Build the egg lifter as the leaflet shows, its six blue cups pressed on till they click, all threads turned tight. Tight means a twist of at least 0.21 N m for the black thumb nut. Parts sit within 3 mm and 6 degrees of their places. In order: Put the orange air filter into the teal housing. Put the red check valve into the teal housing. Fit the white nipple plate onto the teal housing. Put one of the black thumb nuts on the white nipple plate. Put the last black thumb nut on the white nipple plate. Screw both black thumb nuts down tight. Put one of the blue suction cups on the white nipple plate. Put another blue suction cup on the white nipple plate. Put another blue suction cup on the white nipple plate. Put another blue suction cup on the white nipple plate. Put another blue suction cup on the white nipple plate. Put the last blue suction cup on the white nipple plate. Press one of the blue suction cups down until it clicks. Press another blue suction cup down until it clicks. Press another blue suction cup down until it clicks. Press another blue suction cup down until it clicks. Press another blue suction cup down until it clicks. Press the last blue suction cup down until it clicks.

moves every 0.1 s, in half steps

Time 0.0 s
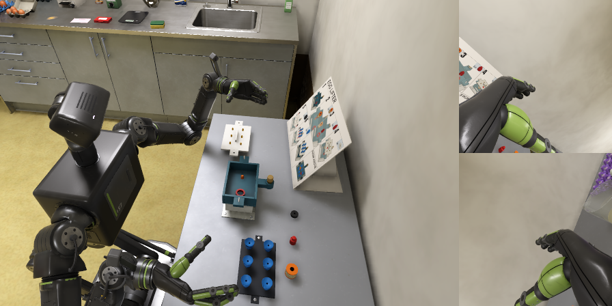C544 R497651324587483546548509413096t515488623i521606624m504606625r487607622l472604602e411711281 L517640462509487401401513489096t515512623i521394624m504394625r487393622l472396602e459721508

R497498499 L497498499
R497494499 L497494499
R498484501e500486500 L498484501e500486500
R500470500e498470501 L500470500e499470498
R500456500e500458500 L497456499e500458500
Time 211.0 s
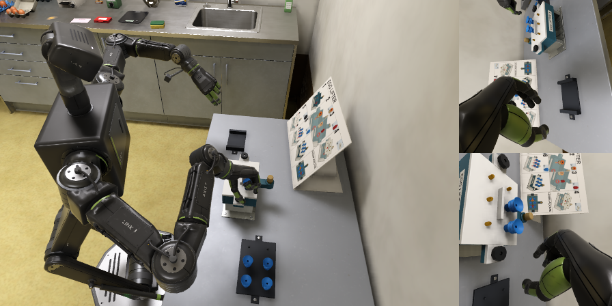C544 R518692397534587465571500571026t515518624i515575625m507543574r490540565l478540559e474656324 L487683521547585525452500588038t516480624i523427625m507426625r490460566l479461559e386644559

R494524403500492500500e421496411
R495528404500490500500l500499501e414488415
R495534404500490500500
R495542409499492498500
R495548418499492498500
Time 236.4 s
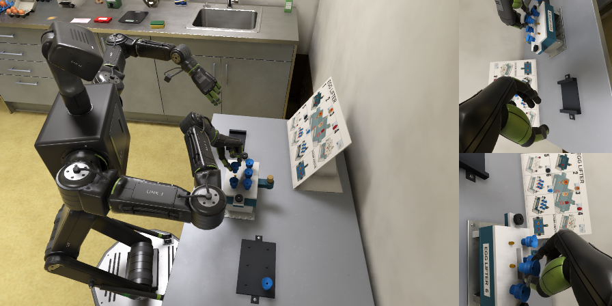C544 R508693434531587461579500561011t515527624i515563625m507545563r490543556l478542551e489656362 L487683521547585525452500588038t516480624i523427625m507426625r490460566l479461559e386645559

R499506498
R502512499
R501516497
R499516498
R497516499
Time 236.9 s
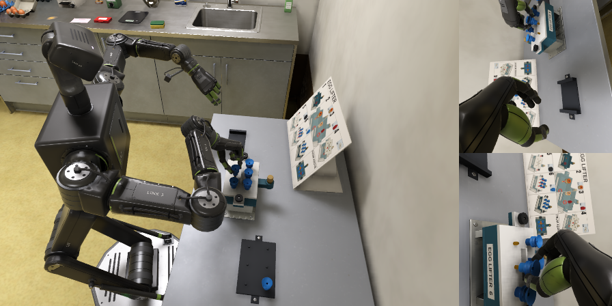C544 R508697434531587460579500561011t515527624i515563625m507545563r490543556l478542551e488658362 L487683522547585525452500588038t516480624i523427625m507426625r490460566l479461559e386645559

R497514499500500500500
R498512497
R498510497
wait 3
Rt501511497i501490497
Rt499500500i500499500
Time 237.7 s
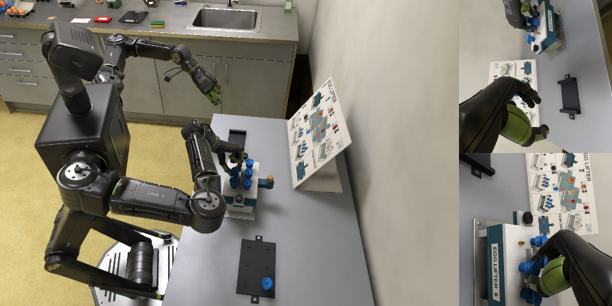C544 R508700434531587460579500561012t515527624i515563625m507545563r490543556l478542551e488660362 L487683522547585525452500588038t516480624i523427625m507426625r490460566l479461559e386645559

Rt500498500i500502500
Rt500496500i500504500
Rt501494500i500508500m500500502r500499502l500499501
Rm500499506r500497503l501497503
Rt500498500r500498506l501498505
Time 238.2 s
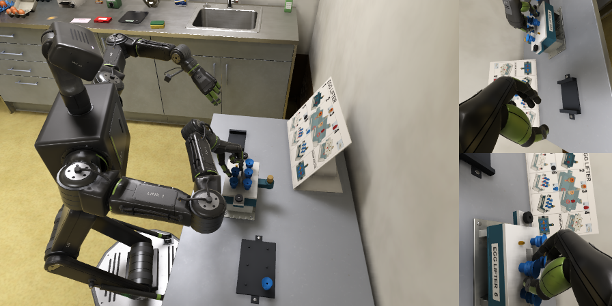C544 R508700434531587460579500561022t515521624i515571625m507545565r490541558l478540552e488660362 L487683522547585525452500588038t516480624i523427625m507426625r490460566l479461559e386645559

Rt500501500m499500506r500499504
Rt500501500m499500505l500500502
Rm500499505r500500502l500500502
hold
Rr500500502
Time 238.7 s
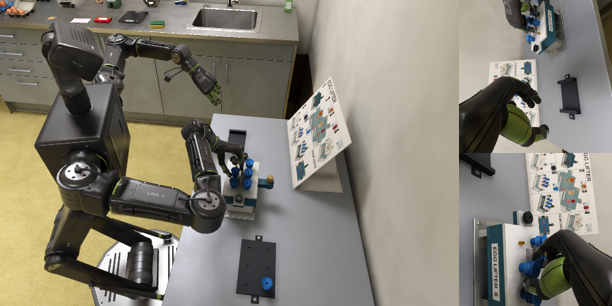C544 R508700434531587460579500561022t515521624i515573625m506543573r490540563l478539557e488660362 L487683522547585525452500588038t516480624i523427625m507426625r490460566l479461559e386645559

R499478494t500497500i500502500r500500502l501500502
R500448488500502500500r500500502
R507436467500506500500i500502500r500500502l500500502
R515446432500508500500l500500501e494470444
R522466408500508500500e484478415
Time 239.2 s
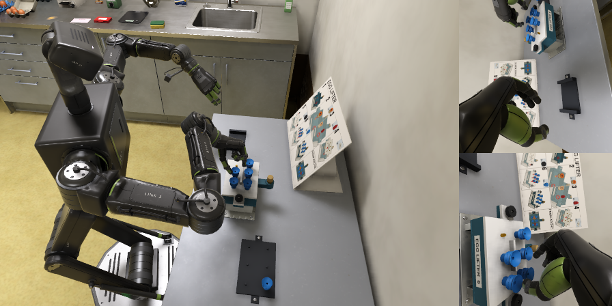C544 R510688426529586459581500559026t515518624i515575626m506543574r490540566l479539559e488654355 L487683522547585525452501588038t516480624i523427625m507426625r490460566l479461559e386644559

R524488395500508500500e474490404
R525504392500508500500e465498405
R526512394500508500500
R525520397500508500500
R524524400500508500500
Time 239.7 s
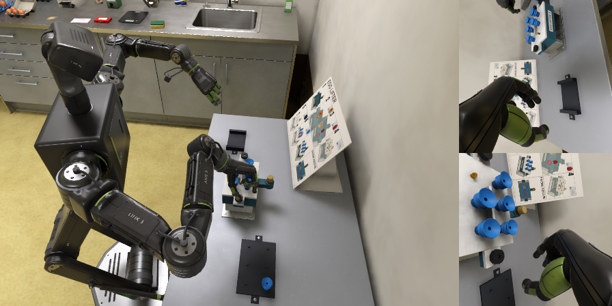C544 R517690397526587457585500552026t515518624i515575625m506543574r490540566l479539559e477654329 L487683521547585525452500588038t516480624i523427625m507426625r490460566l479461559e386644559

R524528400500508500500
R523530398500508500500
R523532398500508500500
R524536400500508500500e438498443
R523540402500508500500e443492452
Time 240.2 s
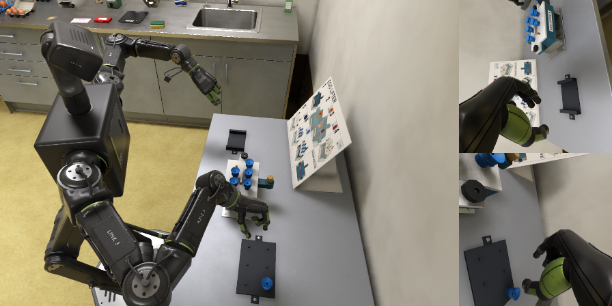C544 R524699370522587455589501546026t515518624i515575625m506543574r490540566l479539559e460655310 L487683521547585525452500588038t516480624i523427625m507426625r490460566l479461559e386644559

R521540403500508500500
R521540410499508498500
R518540421501508497500
R514536439
R507528459500504500500
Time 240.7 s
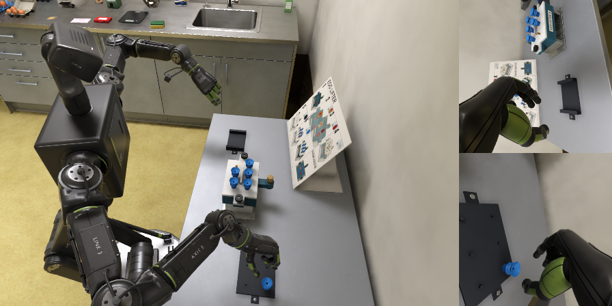C544 R530711347520587454592500540026t515518624i515575626m506543574r490540566l479539559e448655302 L487683521547585525452500588038t516480624i523427625m507426625r490460566l479461559e386645559

R503516480
R501504493
hold
R497498499
hold
R498506501
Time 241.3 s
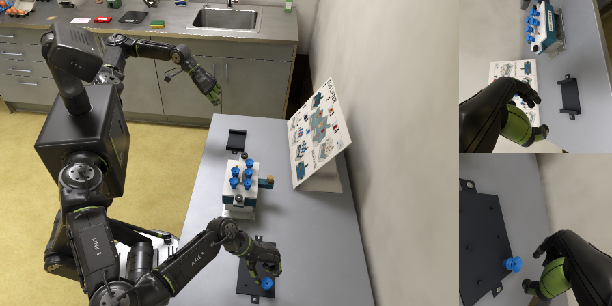C544 R531713344519587454592500538026t515518624i515575626m506543574r490540566l479539559e448656302 L487683521547585525452500588038t516480624i523427625m507426625r490460566l479461559e386645559

R499520503
R500530504
R501534502
R498532501t500505500i500495500
R497524499
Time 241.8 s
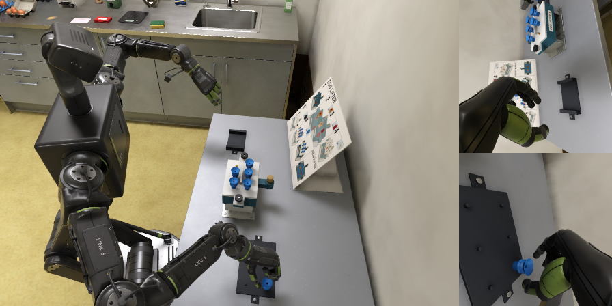C544 R531721345519587454592500538024t515519624i515574626m506543574r490540566l479539559e449659303 L487683521547585525452500588038t516480624i523427625m507426625r490460566l479461559e386645559

R497516499i500495500
R497512499t500504500i500494500
hold
R500500500t500503500i500494500
Rt500504500i500494500
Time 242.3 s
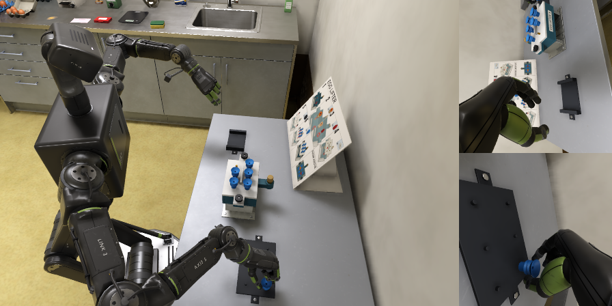C544 R531724345519587454592500538014t515525624i515566626m507543574r490540566l479539559e449660303 L487683521547585525452500588038t516480624i523427625m507426625r490460566l479461559e386645559

R497498499i500496500
Ri501494498
Rt501511497i502486495m500500498r500500498l500501498
Rt502519494i504479492m500500497r500500497l501500497
R497484504t502521493i504479492m500500497r500500497l501500497
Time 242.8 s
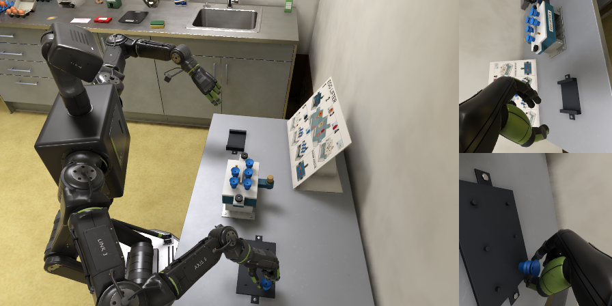C544 R531724345519587454592500539011t516527624i516563625m507543572r490540564l479539558e449660303 L487683521547585525452500588038t516480624i523427625m507426625r490460566l479461559e386645559

R493456513500498500500i503478492m500500497r500500497l501501497
R489438534500496500500m500500497r500500497l501500498
R485434559500494500500m500500497r500500497l500500498e524486514
R484438578500494500500m500500497r500500497l500500498e534490520
R481444584500494500500e543492528
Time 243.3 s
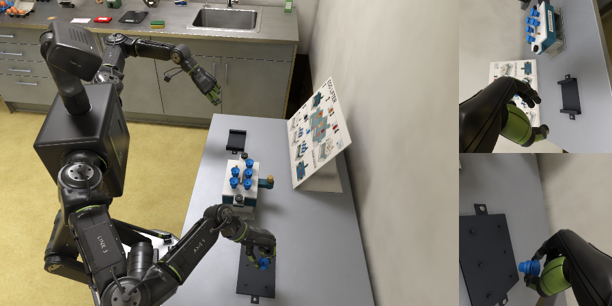C544 R528710357521587455591500542011t516528624i515563625m507544568r490540559l479540554e453657305 L487683521547585525452500588038t516480624i523427625m507426625r490460566l479461559e386644559

R480448587500494500500m500500497r500501498l500501498
R480448587500494500500
R478450588500492500500
R478454588501492502500t501520494m500501498r499501499l500501499
R478456588500494500500
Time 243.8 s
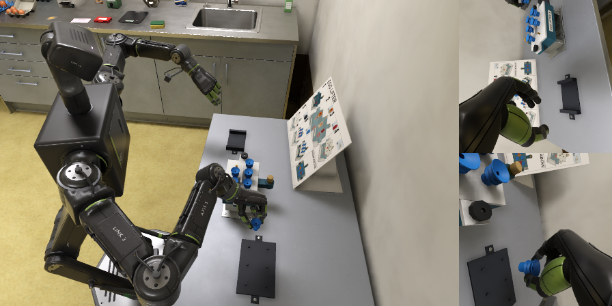C544 R523696381524587456588500548011t516528624i515563625m507544564r490541557l479541552e468656317 L487683521547585525452500588038t516480624i523427625m507426625r490460566l479461559e386644559

R478458588500494500500
R479460590500494500500r500501499e554486573
R478462592500494500500e553478583
R478466592500494500500
R477470593500492500500
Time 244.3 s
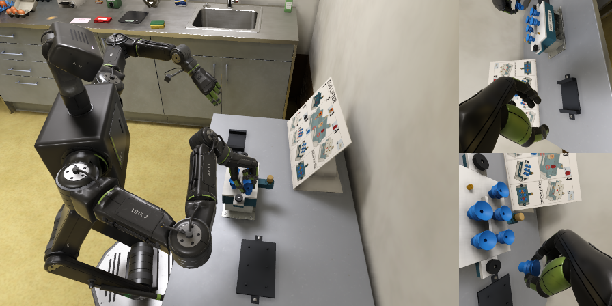C544 R517686407527586457585500553011t515528624i515563625m507545563r490542556l478541551e482652338 L487683522547585525452500588038t516480624i523427625m507426625r490460566l479461559e386645559

R477474593500492500500
R477482593500494500500
R477492593502494499500
R477504593502492499500e513498589
R478520583500494500500e507502578
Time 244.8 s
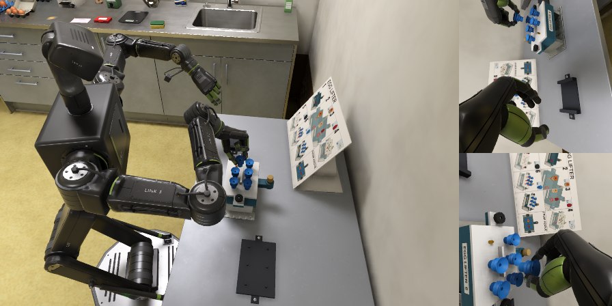C544 R511683434529587459581500559011t515528624i515563625m507545563r490542556l478541551e489651364 L487683522547585525452500588038t516480624i523427625m507426625r490460566l479461559e386644559

R483536564500494500500
R489542543
R494534522502496499500
R495522507
hold
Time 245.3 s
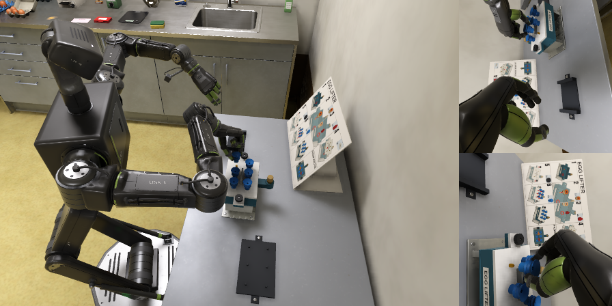C544 R509692446531586460579500562011t515528624i515563625m507545563r490542556l478541551e489655374 L487683522547585525452500588038t516480624i523427625m507426625r490460566l479461559e386644559

hold
hold
hold
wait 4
R500506496501500502500
R503514496
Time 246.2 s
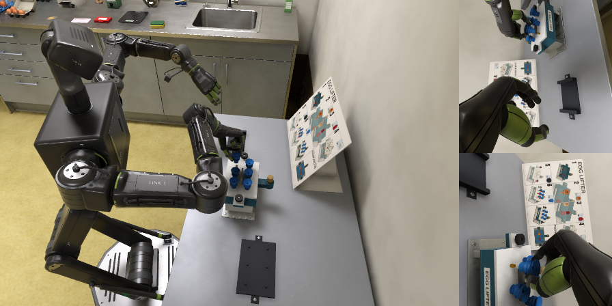C544 R509693445531587461579500562011t515528624i515563625m507545563r490542556l478541551e489656373 L487683522547585525452500588038t516480624i523427625m507426625r490460566l479461559e386644559

R501516497
R499516498
R499516498
R499514498
R498512497
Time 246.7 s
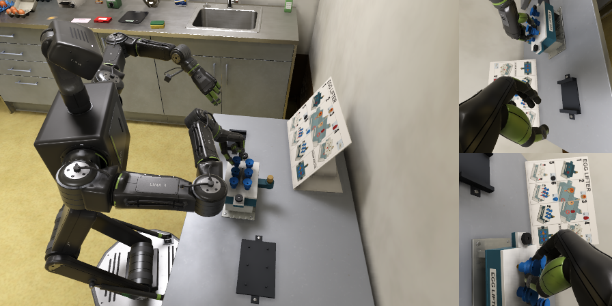C544 R510698445530587461579500562011t515528624i515563625m507545563r490542556l478541551e489658373 L487683522547585525452500588038t516480624i523427625m507426625r490460566l479461559e386644559

R498510497
hold
hold
hold
Rt501510498i502489497
Rt499500500i500499500
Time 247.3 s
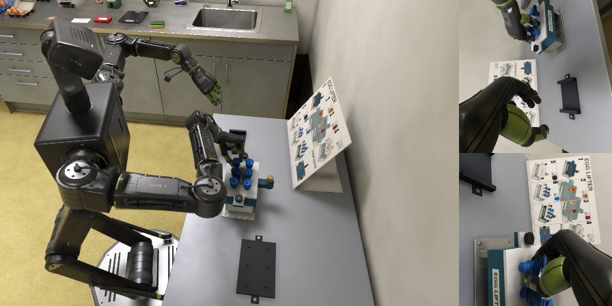C544 R510699445530587461579500562012t515527624i515564625m507545563r490542556l478541551e489659373 L487683522547585525452500588038t516480624i523427625m507426625r490460566l479461559e386644559

Rt500498500i500502500
Rt500496500i500504500
Rt500494500i500507500m500500502r500499502l500499501
Ri500507500m500500506r500497503l500499504
Rt500498500i500504500m500498507r500499506l500499503
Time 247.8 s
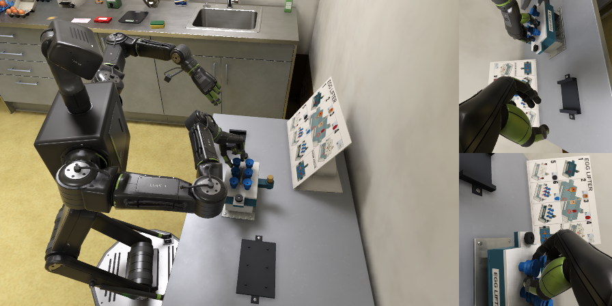C544 R510700445530587461579500562022t515521624i515572626m507544567r490540559l478540554e489659373 L487683522547585525452500588038t516480624i523427625m507426625r490460566l479461559e386644559

Rm499499507r500500504l501499505
Rm499500505r500500503l501499504
Rm500500502r500500502l501499504
Rm500500502r500500502l500500502
R498496497r500500502
R498490497r500500502l500500501
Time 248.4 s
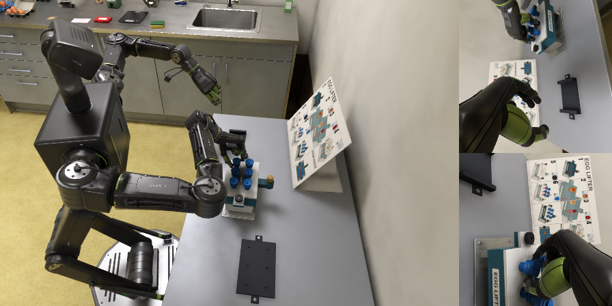C544 R510699445530587461579500562022t515521624i515573626m506543574r490540564l479539559e489659373 L487683522547585525452500588038t516480624i523427625m507426625r490460566l479461559e386644559

R499480498r500500502
R497468499
R497456499
R498454497e504470507
R498462497
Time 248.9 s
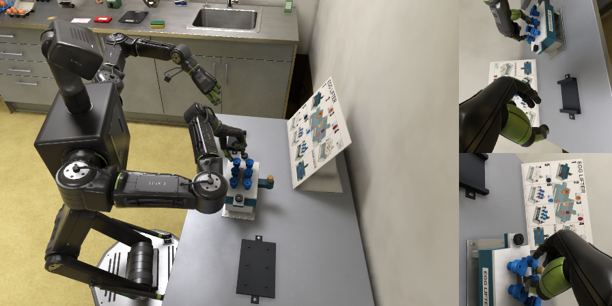C544 R510691445530587461579500562022t515521624i515573626m506543574r490540566l479539560e489654373 L487683522547585525452500588038t516480624i523427625m507426625r490460566l479461559e386644559

R498474497
R499484498
hold
hold
hold
hold
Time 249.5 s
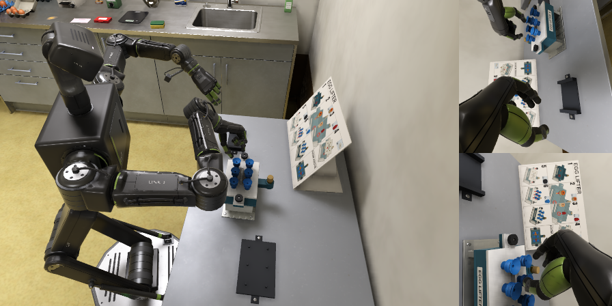C544 R510687445530587461579500562022t515521624i515573626m506543574r490540566l479539560e490652373 L487683522547585525452500588038t516480624i523427625m507426625r490460566l479461559e386645559

Rt515508501i500511500m500502504r500500501
Rt540525493i502534496m498511532r499500517l500499506
Rt550545478i507556483m497554551r496527548l497508530
Rt536559462i509554474m498598528r493579545l487542543
Rt502560455i509533478m500596493r494597514l479573524
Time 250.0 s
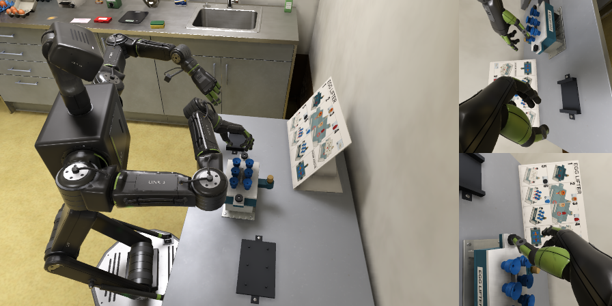C544 R510687445530587461579500562037t573575596i523634606m503620624r485592621l470562602e490652373 L487683522547585525452500588038t516480624i523427625m507426625r490460566l479461559e386645559

Rt490538470i506515486r496574483l483568498
Rt488516488i503504496m501511492r500523488l494535488
Rt494502501i498494506m500493505r500503497l500510493
Rt496488509i491463526m499454520r501479512l501497503
Rt490474512i490431528m500412501r504431509l506465512
